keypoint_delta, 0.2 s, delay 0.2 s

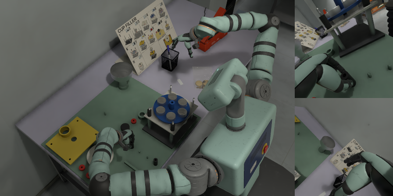R 151 898 1004, 0 100 0, -78 0 62, 81, tips 13 -10 103, 18 89 104, 3 90 105. L -90 1202 694, 24 97 -10, -40 0 -92, 5, tips 13 -27 104, 13 -53 105, 6 -36 59. Base. Camera 1993, -1 78 63, 100 1 0

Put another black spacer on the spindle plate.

R500500500500500500500500500 L501457501502500505498500495t501489496i502510497m500500495 B500500500
